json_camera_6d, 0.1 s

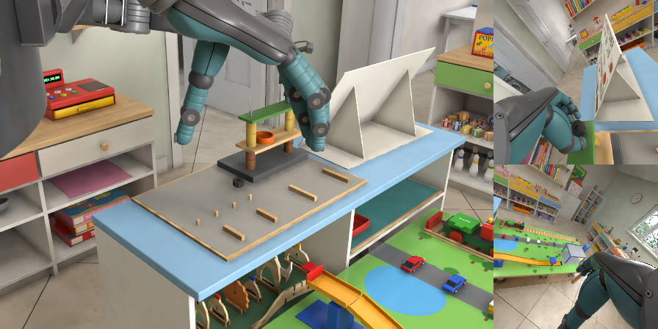R 1 -31 508, -1 90 44, 100 -3 7, 96, tips 15 -12 123, 21 106 124, 4 106 125, -13 107 122. L 118 -186 1478, 0 90 44, -31 42 -85, 34, tips 14 -22 124, 24 -71 125, 6 -71 125, -10 -41 65. Base. Camera 682, 1 -90 -44
{"right": {"position": [0.001, -0.031, 0.508], "rotation": [-0.074, -0.442, 0.894, 0.997, -0.026, 0.070], "gripper": 0.096, "thumb": [0.015, -0.012, 0.123], "index": [0.021, 0.106, 0.124], "middle": [0.004, 0.106, 0.125], "ring": [-0.013, 0.107, 0.122]}, "left": {"position": [0.118, -0.186, 1.478], "rotation": [0.951, 0.138, -0.276, -0.309, 0.420, -0.853], "gripper": 0.034, "thumb": [0.014, -0.022, 0.124], "index": [0.024, -0.071, 0.125], "middle": [0.006, -0.071, 0.125], "ring": [-0.010, -0.041, 0.065]}, "base": [0.000, 0.000, 0.000]}

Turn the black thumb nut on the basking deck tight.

{"right": {"position": [0.001, -0.031, 0.508], "rotation": [-0.074, -0.443, 0.893, 0.997, -0.026, 0.070], "gripper": 0.096, "thumb": [0.015, -0.012, 0.123], "index": [0.021, 0.106, 0.124], "middle": [0.004, 0.106, 0.125], "ring": [-0.013, 0.107, 0.122]}, "left": {"position": [0.118, -0.186, 1.479], "rotation": [0.990, -0.051, 0.129, 0.138, 0.445, -0.885], "gripper": 0.034, "thumb": [0.015, -0.022, 0.124], "index": [0.024, -0.071, 0.125], "middle": [0.006, -0.071, 0.125], "ring": [-0.010, -0.040, 0.065]}, "base": [0.000, 0.000, 0.000]}
